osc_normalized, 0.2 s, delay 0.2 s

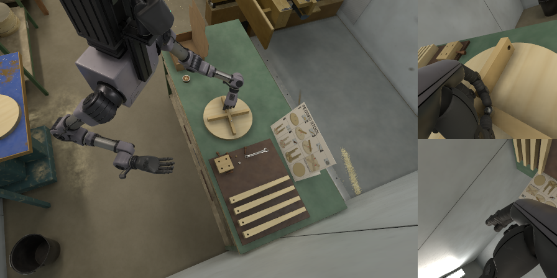R 310 -285 1374, 53 17 83, 81 18 -56, 96, tips 15 -12 123, 26 105 124, 5 106 125, -16 106 122, -40 102 103. L 401 388 925, 0 0 -100, -11 99 0, 4, tips 12 -33 108, 22 -59 110, 5 -45 63, -12 -42 56, -28 -40 51. Base. Camera 591 -510 2409, -12 38 -92, 91 42 5

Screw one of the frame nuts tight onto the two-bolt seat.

[0.000, 0.000, 0.000, 0.000, 0.000, 0.000, -1.00, 0.000, 0.000, 0.000, 0.000, 0.000, 0.000, 0.000, 0.000, 0.000, 0.000, 0.000, 0.000, 0.000, 0.000, 0.000, 0.001, 0.004, 0.008, 0.000, 0.000, 0.000, 0.79, 0.000, 0.000, 0.000, 0.002, 0.006, 0.000, 0.000, 0.000, 0.000, 0.000, 0.000, 0.000, 0.000, 0.000, 0.000, 0.000, 0.000, 0.000]
